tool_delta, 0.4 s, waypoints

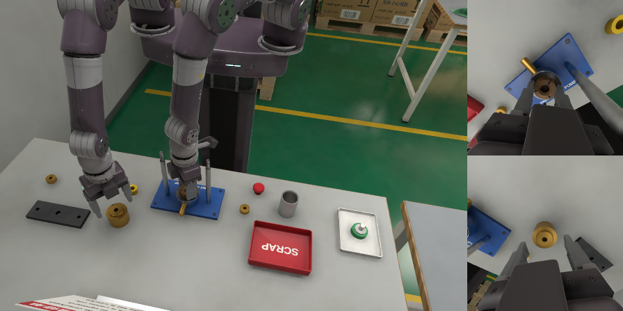R -286 702 495, 0 100 1, -78 1 -63, 74. L -97 716 566, 0 100 0, -49 0 87, 42. Base. Camera 1596, 3 71 70, 100 -5 0

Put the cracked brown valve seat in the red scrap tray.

R500500500500500500500 L501491477500500500490 B500500500
